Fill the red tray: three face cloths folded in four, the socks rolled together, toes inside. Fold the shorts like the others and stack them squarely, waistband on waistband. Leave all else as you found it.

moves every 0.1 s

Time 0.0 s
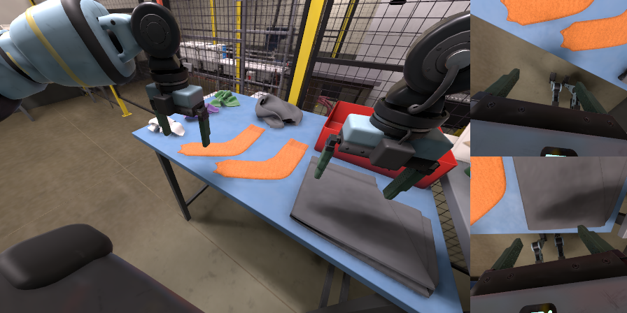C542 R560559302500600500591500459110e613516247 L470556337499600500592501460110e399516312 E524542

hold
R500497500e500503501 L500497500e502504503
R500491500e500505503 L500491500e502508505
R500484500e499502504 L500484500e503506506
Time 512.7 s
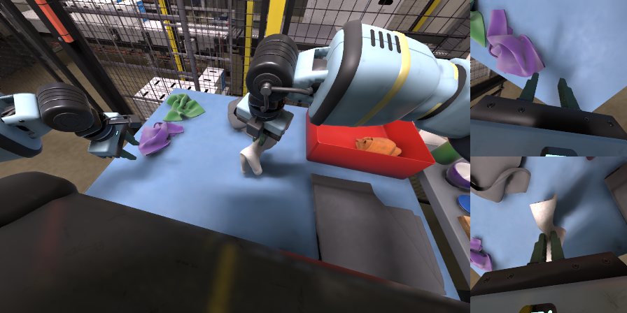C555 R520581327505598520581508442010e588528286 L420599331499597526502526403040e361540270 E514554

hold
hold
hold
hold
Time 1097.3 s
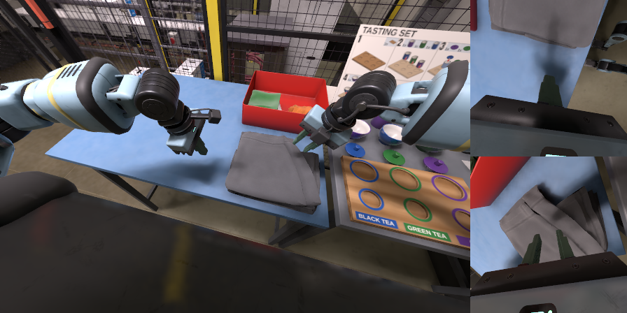C555 R555594333478595521579530447031e619526267 L478594327521597512477517404000e391542308 E514554

hold
hold
hold
R496506509499495498500
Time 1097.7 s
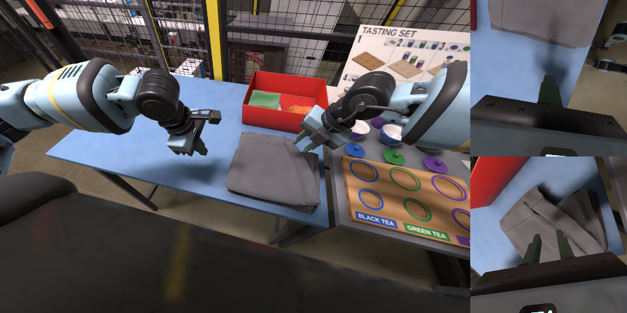C555 R555594334478595521580530448031e619526267 L478594327521597512477517404000e391542308 E514554

R493511519498491496500
R492514523498489495500
R492514522498489494500
R492513522498489494500
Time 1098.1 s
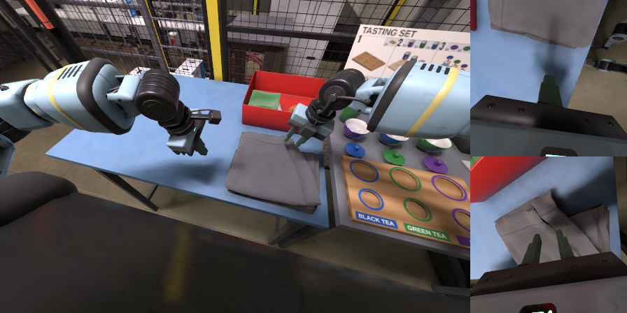C555 R551600343483598514590521461031e609530276 L478594327521597512477517404000e391542308 E514554

R492513522497489495500
R492513522497489495500
R492513520498489495500
R495511512499493496500
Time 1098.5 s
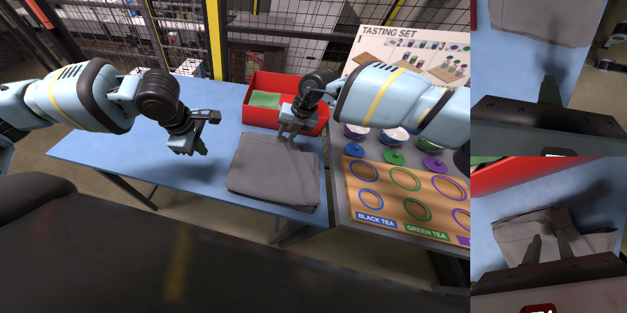C555 R548606352488599507596513476031e596535284 L478594327521597512477517404000e391542308 E514554

R498510504499498498500
R500510500498500498500
R500510500
R499510501499500499500
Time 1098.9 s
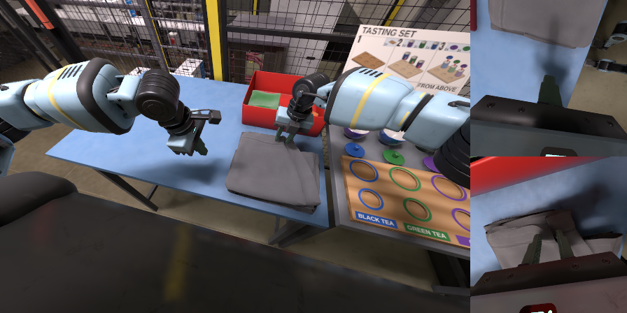C555 R548610353491599505597510476031e592538286 L478594327521597512477517404000e391542308 E514554

R499509500498500498500
R499506500
R500502500
hold
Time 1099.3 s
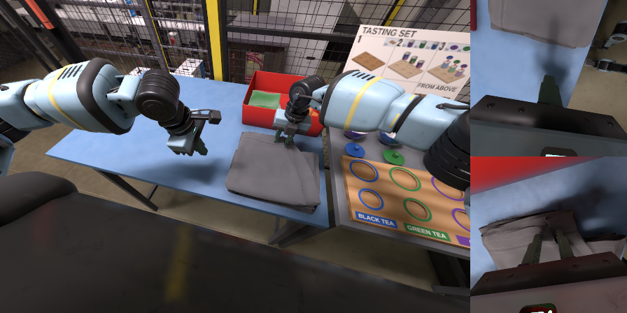C555 R547612353492600503597508476031e590539287 L478594327521597512477517404000e391542308 E514554

hold
hold
R499501501498500496500
R499503501497500492490
R499502501498500496490
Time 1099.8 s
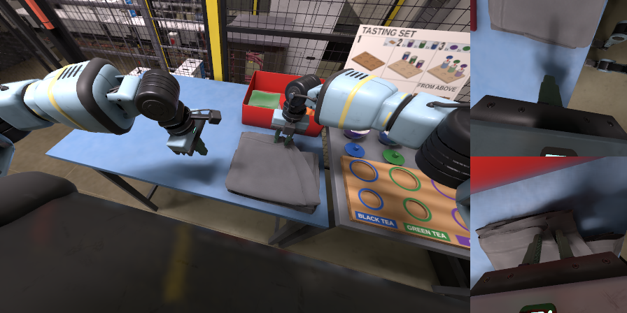C555 R547613353498600501597502476023e586539288 L478594327521597512477517404000e391542308 E514554

R501500500500501501493
R502501500501501503500
R501501500501500503490
R500500500501500504500
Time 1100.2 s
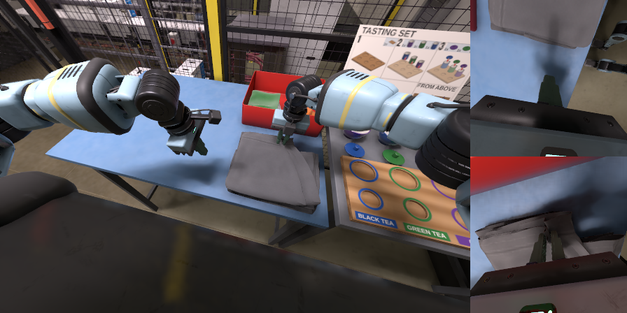C555 R547613353496600501597505475011e587540288 L478594327521597512477517404000e391542308 E514554

R500500500501500504496
R501501500501500504500
R501501500501500503500
R501500500501500503500
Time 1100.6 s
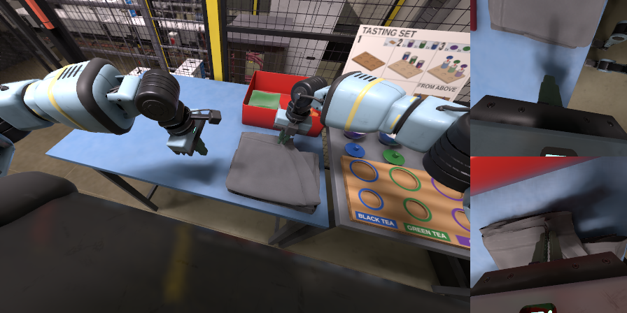C555 R547613353490599503596511475006e590540286 L478594327521597512477517404000e391542308 E514554

R501500500501500503500
R501501500500500502500
hold
hold
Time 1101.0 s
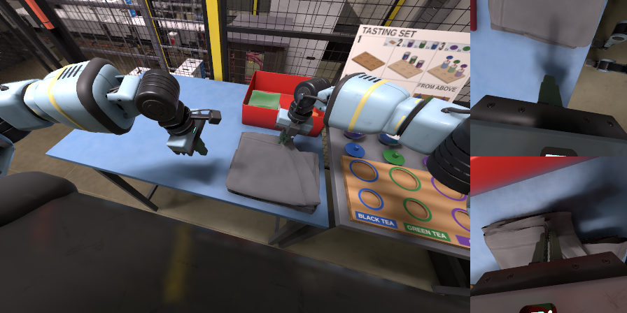C555 R548613353487599503596514475006e592541286 L478594327521597512477517404000e391542308 E514554

R502498500501500504500
R503494500502500508500
R504492499502500509500
R503492500502500508500
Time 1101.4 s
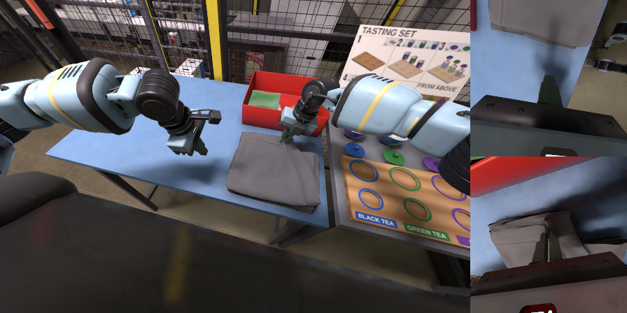C555 R549611353478597506594523476005e597541283 L478594327521597512477517404000e391542308 E514554

R502496500502500505495
hold
hold
hold
hold
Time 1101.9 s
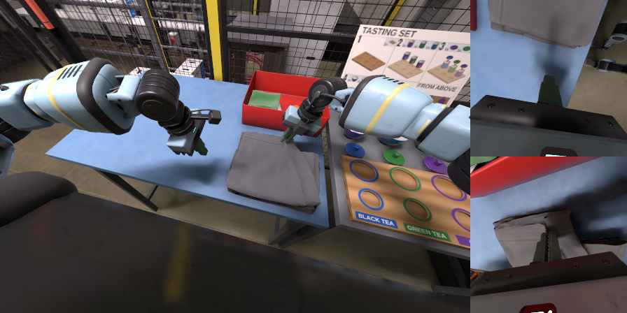C555 R549610353473596507593528476004e600542282 L478594327521597512477517404000e391542308 E514554

hold
R502499501501500503500
R504499501503500507500e512502493
R506500501504500509500
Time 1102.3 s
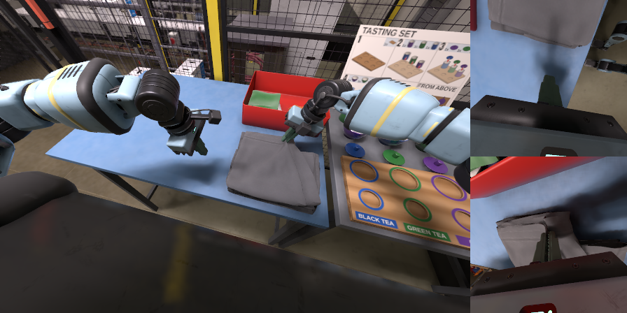C555 R550610353467594510591534477004e602542281 L478594327521597512477517404000e391542308 E514554

R505500502504500509500
R505501502504500508500
R505500501504501508500
R503501500504501509500
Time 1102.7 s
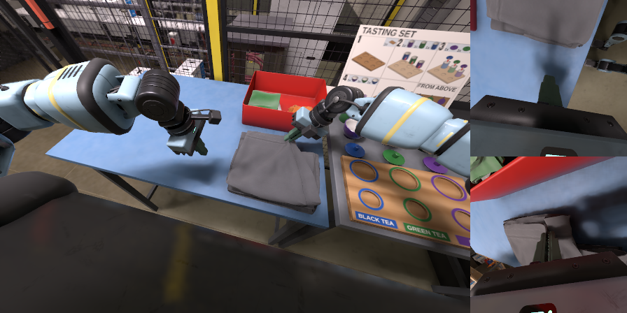C555 R552610354456588516586547479004e608546277 L478594327521597512477517404000e391542308 E514554

R502504500503500509500
R501505501503500509500
R501504501503500508500
R501503501502500505500
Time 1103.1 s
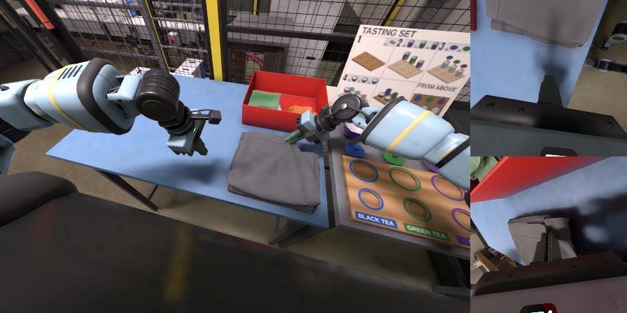C555 R553612354445581519579558481004e611552273 L478594327521597512477517404000e391542308 E514554

R501501500
hold
hold
hold
R501499500500500500510
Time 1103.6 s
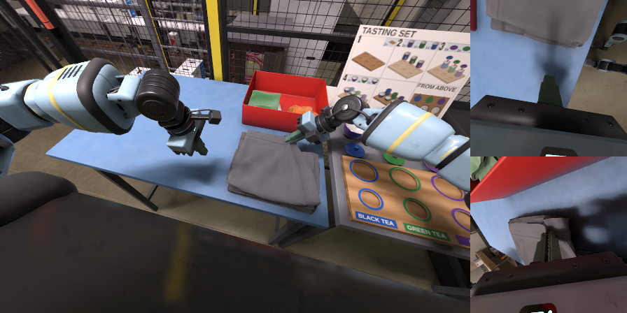C555 R553612354445581519579558482004e612552273 L478594327521597512477517404000e391542308 E514554

R501498500500500500515
R501497500
R501497500
hold
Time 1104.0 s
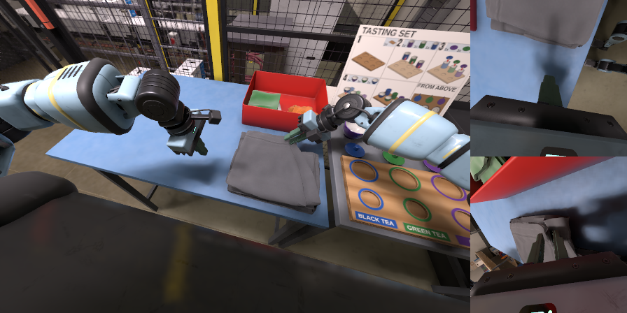C555 R553610354445581519579558482018e612552273 L478594327521597512477517404000e391542308 E514554

R501499499500500500503
R504494498499500498500
R509488496499500496503
R511485495499500496500
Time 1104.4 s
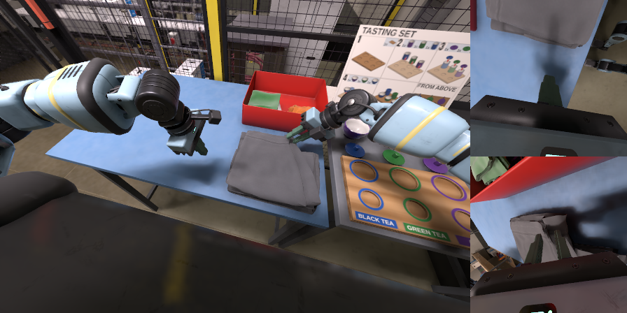C555 R556607352448583519581555481024e613549272 L478594327521597512477517404000e391542308 E514554

R512485494499500496504
R510484491499500495500
R509482486500501493504
R508480483501501493500
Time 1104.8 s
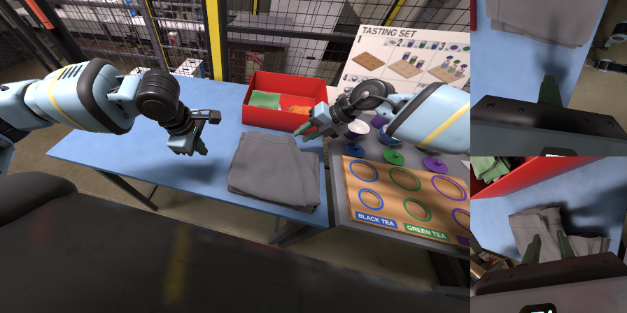C555 R560599347455587519585548480032e618543269 L478594327521597512477517404000e391542308 E514554

R509480483501501493504e513478488
R509481484500501493500e510478490
R508481484500500493504
R508481484501500494500
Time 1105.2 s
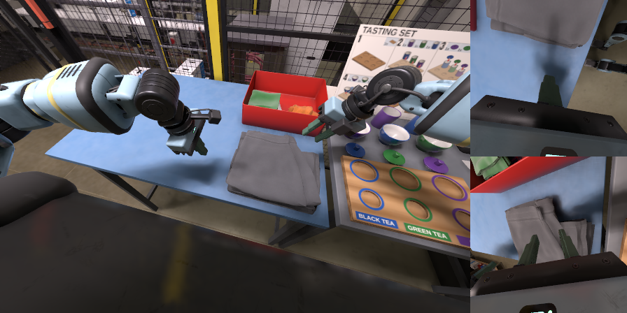C555 R564590340465591521590539480040e623533264 L478594327521597512477517404000e391542308 E514554

R508482485501501494500
R505489490
hold
hold
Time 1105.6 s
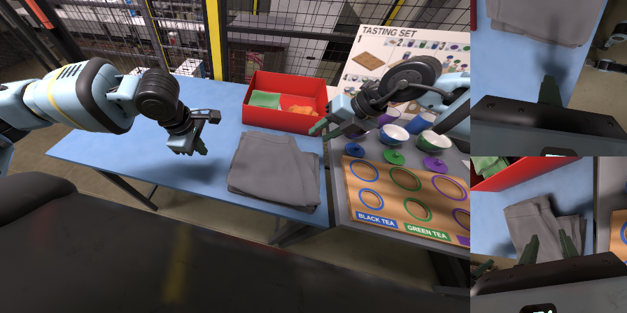C555 R566586337469593521591536479040e625530261 L478594327521597512477517404000e391542308 E514554

hold
hold
hold
L505502506496493498510
L509503513492487496508
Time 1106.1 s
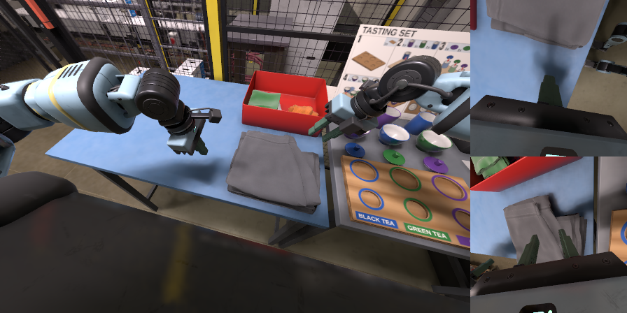C555 R566586337469593521591536479040e625530261 L479594328522597511482515403003e392543308 E514554

L510503515491485495500
L510503515490485495500
L510504514490485495503
L510503514491485495505
